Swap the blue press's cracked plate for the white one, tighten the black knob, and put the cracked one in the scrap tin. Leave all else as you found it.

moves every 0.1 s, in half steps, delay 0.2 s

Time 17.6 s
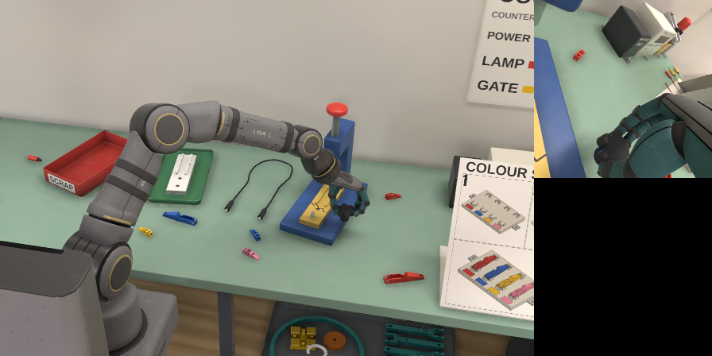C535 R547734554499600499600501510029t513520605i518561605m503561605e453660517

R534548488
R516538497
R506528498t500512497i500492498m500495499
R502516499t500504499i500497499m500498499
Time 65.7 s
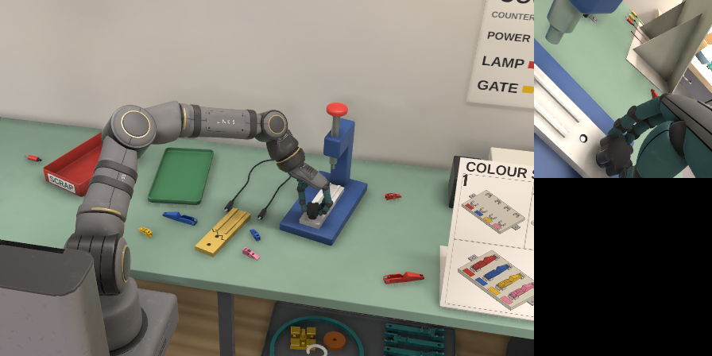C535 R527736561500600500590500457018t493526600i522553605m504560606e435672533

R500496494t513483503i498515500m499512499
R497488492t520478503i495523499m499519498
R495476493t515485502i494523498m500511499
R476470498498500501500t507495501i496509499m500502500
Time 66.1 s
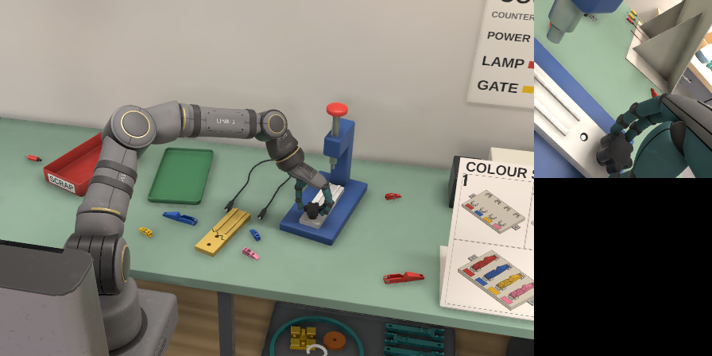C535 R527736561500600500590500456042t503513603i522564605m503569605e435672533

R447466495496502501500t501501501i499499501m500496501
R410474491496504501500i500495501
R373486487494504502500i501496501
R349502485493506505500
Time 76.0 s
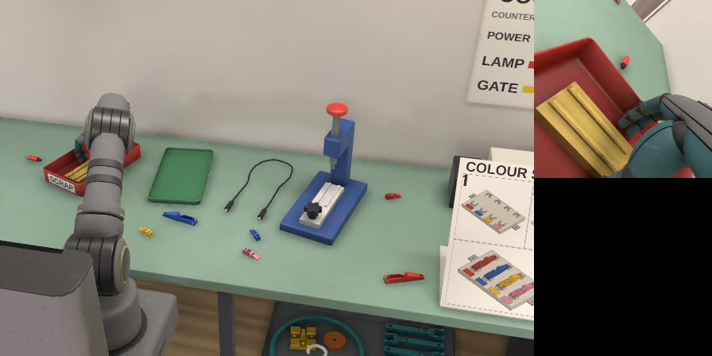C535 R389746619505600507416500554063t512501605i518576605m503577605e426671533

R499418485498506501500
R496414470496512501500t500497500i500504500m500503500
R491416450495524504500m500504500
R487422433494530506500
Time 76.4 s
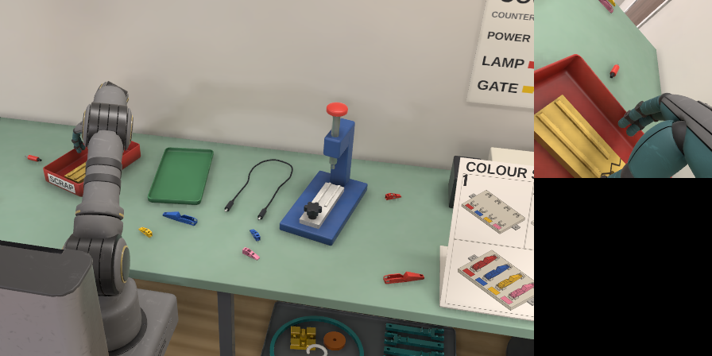C535 R389737618505600507416500555063t512501605i518576605m503577605e426667530

R487430422492534507500
R488438424492534507500
R491452438493526505500
R494466458495520504500
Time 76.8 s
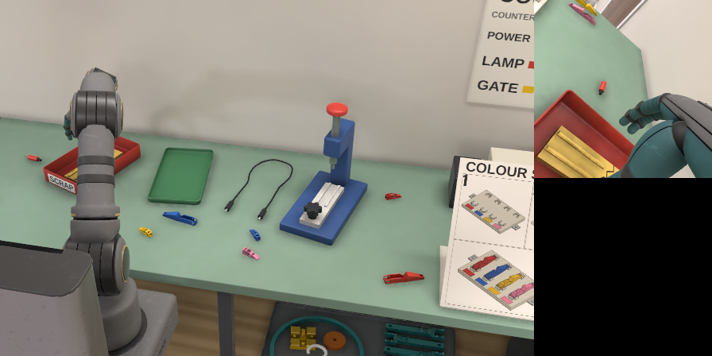C535 R387724608503600503426500567069t512498605i518580605m503581605e424654518

R498482477
hold
R501496497
hold
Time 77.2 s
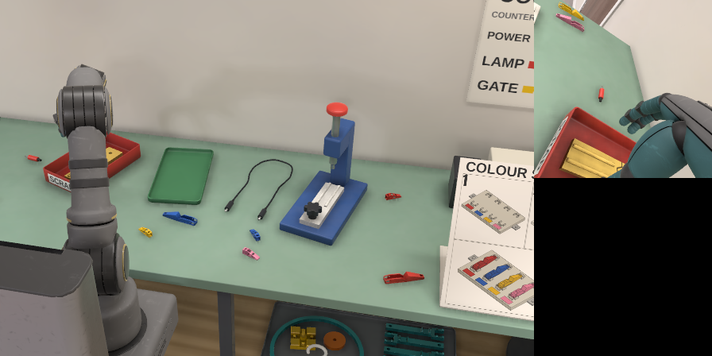C535 R386717599500600500435500576070t512498605i518580605m503581605e423647509

hold
hold
hold
hold
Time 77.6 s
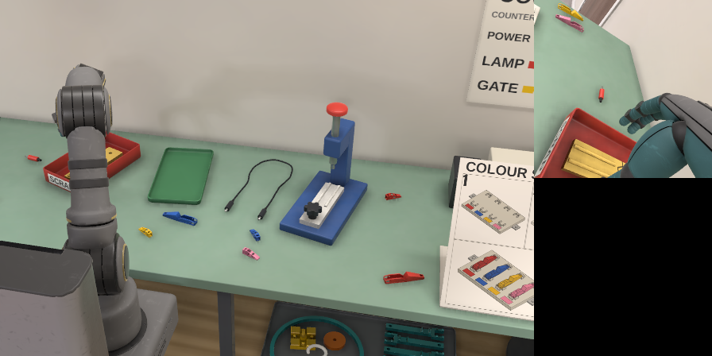C535 R386717599500600500436500576070t512498605i518580605m503581605e423647508

hold
hold
hold
hold
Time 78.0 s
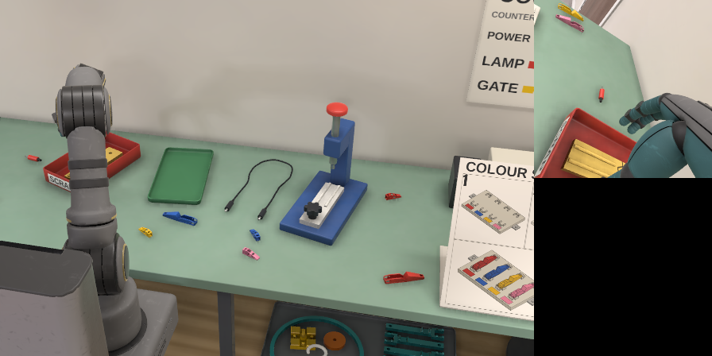C535 R386717599500600500435500576070t512498605i518580605m503581605e423647508

hold
hold
hold
hold
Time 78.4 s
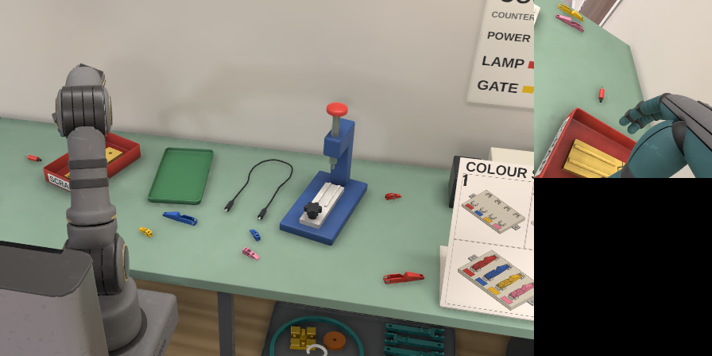C535 R386717599500600500435500576070t512498605i518580605m503581605e423647508

done
